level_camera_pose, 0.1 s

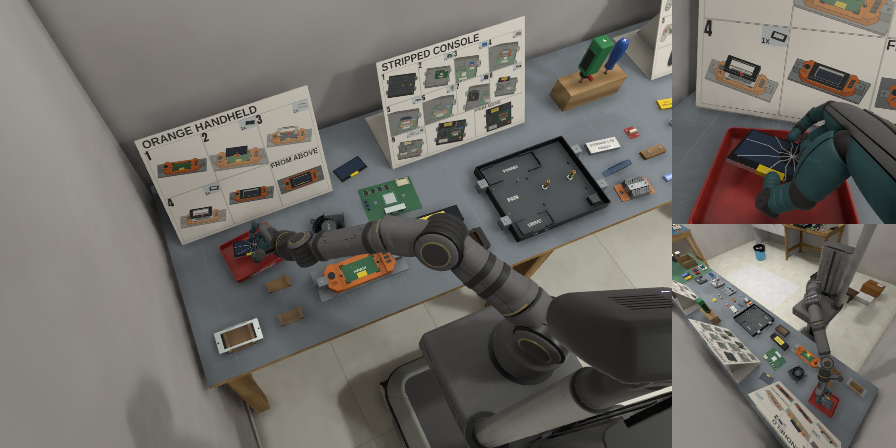R -223 1201 549, -61 77 -17, -20 6 98, 26, tips 14 14 91, 13 67 92, 5 38 53. Base. Camera 1244, -1 89 46, 100 1 0
R444800387439577483480506598026t500500500i500500500m500500500 B500500500

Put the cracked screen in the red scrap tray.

R444801387439577483480506598010t500513496i502486495m500500501
